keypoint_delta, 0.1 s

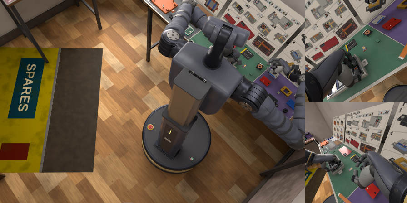R 689 1241 766, -75 63 21, 27 0 96, 2, tips 17 34 106, 18 60 108, 6 43 74, -10 40 66, -21 39 59. L 525 1335 844, 1 100 -7, -81 -3 -58, 6, tips 17 -31 107, 18 -61 108, 6 -44 67, -10 -41 60, -21 -41 54. Base. Camera 2164, 3 92 40, 100 -4 0

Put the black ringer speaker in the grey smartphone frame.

R500500500498500496501500504t500500500i500500500m500500500r500500500l500500500 L500500500496500497504500503t500502500i500497500m500500501r500500501l500500501 B500500500
